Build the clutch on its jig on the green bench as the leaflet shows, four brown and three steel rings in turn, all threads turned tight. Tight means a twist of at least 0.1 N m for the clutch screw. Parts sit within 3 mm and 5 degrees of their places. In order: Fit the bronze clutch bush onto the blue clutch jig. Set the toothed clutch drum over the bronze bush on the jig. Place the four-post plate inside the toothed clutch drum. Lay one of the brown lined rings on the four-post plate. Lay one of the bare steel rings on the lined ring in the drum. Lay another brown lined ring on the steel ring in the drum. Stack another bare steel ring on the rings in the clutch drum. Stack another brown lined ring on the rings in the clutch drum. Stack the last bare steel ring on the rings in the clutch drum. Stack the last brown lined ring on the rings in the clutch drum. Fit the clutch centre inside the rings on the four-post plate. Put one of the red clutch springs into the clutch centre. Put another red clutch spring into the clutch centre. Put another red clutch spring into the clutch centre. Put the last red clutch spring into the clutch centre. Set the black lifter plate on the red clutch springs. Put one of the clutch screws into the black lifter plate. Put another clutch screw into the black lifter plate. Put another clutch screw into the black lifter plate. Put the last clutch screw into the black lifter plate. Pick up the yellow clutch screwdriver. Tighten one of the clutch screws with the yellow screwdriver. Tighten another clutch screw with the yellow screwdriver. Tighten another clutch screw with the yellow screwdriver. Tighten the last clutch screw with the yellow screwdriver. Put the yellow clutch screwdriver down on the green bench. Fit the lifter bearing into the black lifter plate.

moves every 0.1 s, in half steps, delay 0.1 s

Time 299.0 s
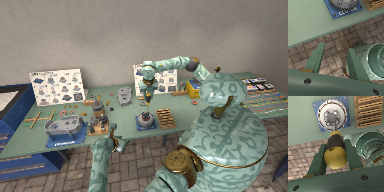C542 R509645406501600500598499521032e576597435 L474673353529573561590500457042e476632248

hold
R504522501502544501500
R506544502502580501500
R504544501500564500500
R503530500500534500500
R500514500499554502500
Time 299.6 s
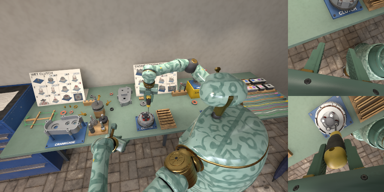C542 R510652406501600500599499483032e576601437 L474673353529573561590500457042e476632248

R499506502500594503500
R497506503500620503500
R497506503500626503500e495526509
R497506503500624503500 L500500500
R500506503500626503500
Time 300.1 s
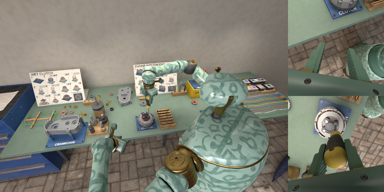C542 R510653406501600500556499417032e575605438 L475673353529573561590500457042e476632248

R500506503500626503500
R500506503500626503500
R499508504500626503500
R500508503500626503500
R500508503500626503500
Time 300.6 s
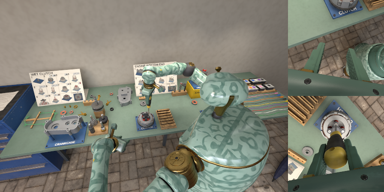C542 R510653407500600499450500413032e574609440 L475673353529573561590500457042e476631248

R500508503500626503500e496532507
R500508503502626501500e493536505
R502508501502626501500
R502508501500626503500
R502508501500624503500
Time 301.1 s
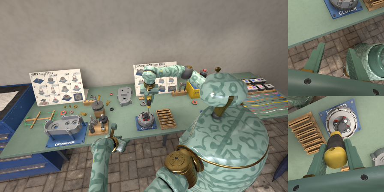C542 R511653407500600499400500508032e573616441 L475673353529573561590500457042e476632248

R500508500502626501500e493522499
R498508499502626501500e494512498
R498508499502626501500e500508500
R500506500500618503500
R502498501502576501500
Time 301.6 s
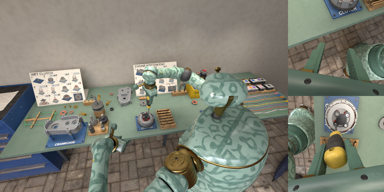C542 R511653406499600500464500593032e572619441 L475673353529573561590500457042e476632248

R499490502500522500500
R499486502500456500500
R502488501501404498500
R503492503501380498500
R502494501501376498500
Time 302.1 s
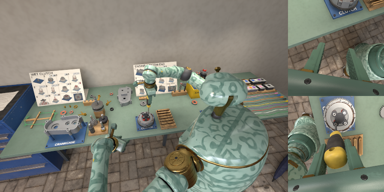C542 R511651407499600500463499593032e572617440 L474673353529573561590500457042e476632248

R499494502500376500500
R499494502500376500500
R500494500501376498500e505478497
R500494500501374498500
R498494499501374498500
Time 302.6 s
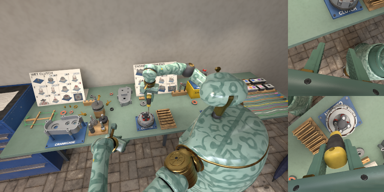C542 R511650407500600500400500508032e575610440 L474673353529573561590500457042e476632248

R497494500500374500500
R498494499500374500500
R500494500500376500500e501486496
R501494498501376498500
R500494497501374498500
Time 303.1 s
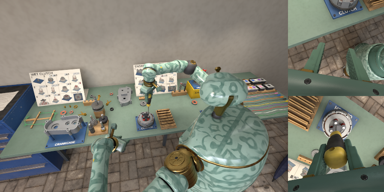C542 R510649407500600499449500414032e575604439 L474673353529573561590500457042e476632248

R500494497501374498500
R500496497500374500500
R501494498500376500500
R503494497501374498500
R503494497501376498500e502488494
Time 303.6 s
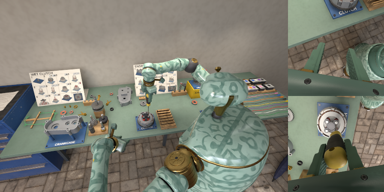C542 R510648407500600500556500417032e576600437 L474673353529573561590500457042e476631248

R503496497501374498500
R503494500501376498500
R503494500501384498500
R503496500500424500500
R501498498500470500500
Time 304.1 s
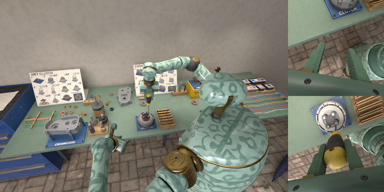C542 R510647406500600501599500512032e577596435 L474673353529573561590500457042e476632248

hold
hold
R501514498500508500500
R501530498500516500500
R502534501500514500500
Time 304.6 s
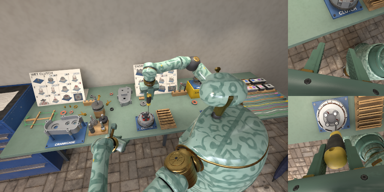C542 R510648406500600501597500523032e577596436 L474673353529573561590500457042e476632248

R500526503500514500500
R500514500499550502500
R497504500500592503500e496520507
R499504502500618503500
R497504503499624502500
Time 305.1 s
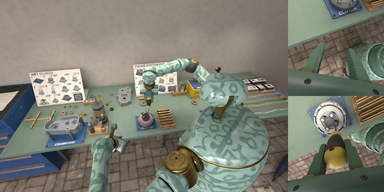C542 R510653406501600501599499485032e576601437 L475673353529573561590500457042e476632248

R497506503500624503500
R499506502500624503500
R499506502500624503500
R499506504500622503500
R499506504500624503500
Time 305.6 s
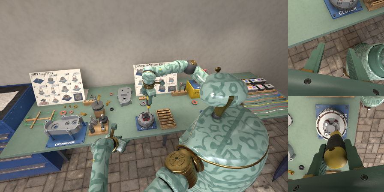C542 R510653406501600500531499405032e575604438 L475673353529573561590500457042e476632248

R500506503500626503500
R500506503500626503500
R500506503500624503500e498528509
R500506503500624503500
R502506501500624503500
